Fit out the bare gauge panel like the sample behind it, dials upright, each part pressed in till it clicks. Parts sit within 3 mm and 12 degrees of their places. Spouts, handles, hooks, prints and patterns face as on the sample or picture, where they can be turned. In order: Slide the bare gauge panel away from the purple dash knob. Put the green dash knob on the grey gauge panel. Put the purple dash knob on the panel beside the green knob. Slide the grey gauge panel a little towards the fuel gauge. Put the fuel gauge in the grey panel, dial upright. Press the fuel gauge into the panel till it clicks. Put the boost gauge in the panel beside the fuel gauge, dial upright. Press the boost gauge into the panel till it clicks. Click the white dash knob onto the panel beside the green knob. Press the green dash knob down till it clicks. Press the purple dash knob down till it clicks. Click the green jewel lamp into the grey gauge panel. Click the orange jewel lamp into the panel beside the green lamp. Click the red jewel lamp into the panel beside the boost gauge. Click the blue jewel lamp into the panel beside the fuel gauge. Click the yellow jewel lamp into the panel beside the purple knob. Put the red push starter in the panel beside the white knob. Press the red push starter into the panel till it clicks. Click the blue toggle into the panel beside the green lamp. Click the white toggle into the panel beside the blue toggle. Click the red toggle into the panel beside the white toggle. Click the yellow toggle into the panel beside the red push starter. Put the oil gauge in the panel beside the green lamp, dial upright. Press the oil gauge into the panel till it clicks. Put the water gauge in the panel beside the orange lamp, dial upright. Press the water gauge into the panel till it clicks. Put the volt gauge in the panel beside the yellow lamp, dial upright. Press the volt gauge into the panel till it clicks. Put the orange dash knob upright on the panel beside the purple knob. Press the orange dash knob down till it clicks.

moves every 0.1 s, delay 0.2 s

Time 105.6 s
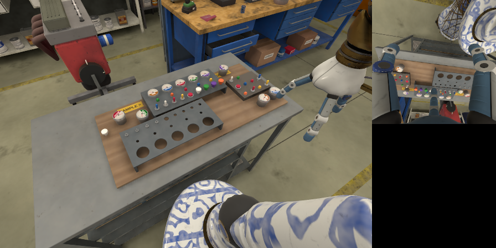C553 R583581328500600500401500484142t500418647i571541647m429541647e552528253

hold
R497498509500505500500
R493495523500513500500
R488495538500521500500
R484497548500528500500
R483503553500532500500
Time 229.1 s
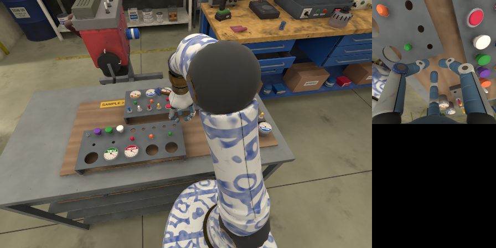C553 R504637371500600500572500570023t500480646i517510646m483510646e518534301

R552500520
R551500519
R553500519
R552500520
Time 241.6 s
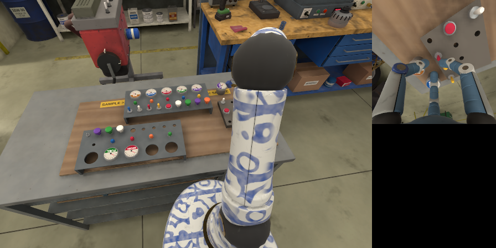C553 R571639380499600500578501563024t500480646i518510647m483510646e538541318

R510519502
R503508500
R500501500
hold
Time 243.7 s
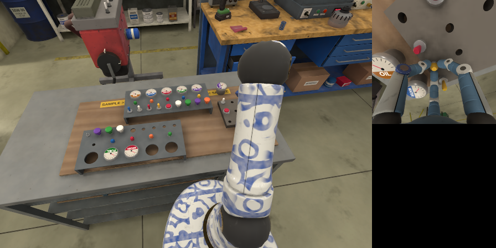C553 R580654384500600500576500565015t500485647i514508647m487508647e542547326

Rt500509496i490494494m510494494
Rt500517491i481489487m519489487
Rt500522487i474485481m526485481
Ri475486482m525486482
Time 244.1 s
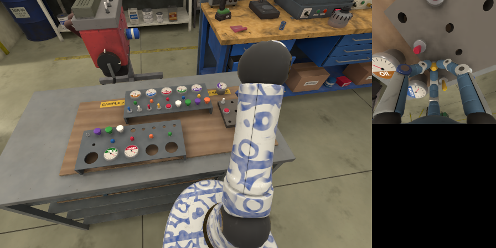C553 R580654384500600500576500565011t500487646i512507646m488507646e542547326

R500491500
R499477500
R491466498t500519489m524485482
R476462494500499500500
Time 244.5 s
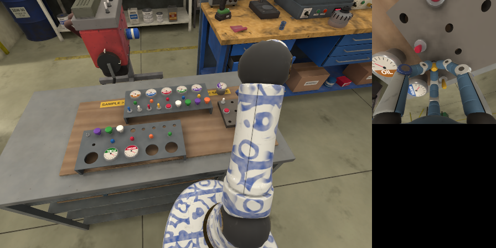C553 R579649384500600500576500565011t500487646i512507646m489507646e541546324

R462469491499497500500
R453479489499497500500
R448488488499498500500
R446494487499498500500
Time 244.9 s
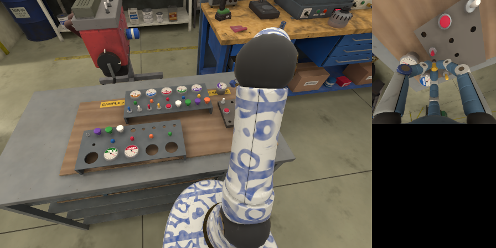C553 R562636379500600500574500567011t500487646i512507646m488507646e535538313

R445498488499497500500
R445500488500497500500
R446500488500498501500
R447499487499498501500
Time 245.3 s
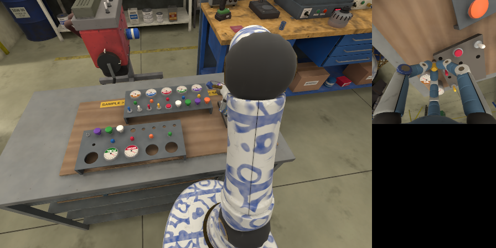C553 R538635374501600500572499570011t500487646i512507646m488507646e528533304

R446500488499497500500
R446500488500497500500
R446500487500498501500
R446499487500498501500e484500492
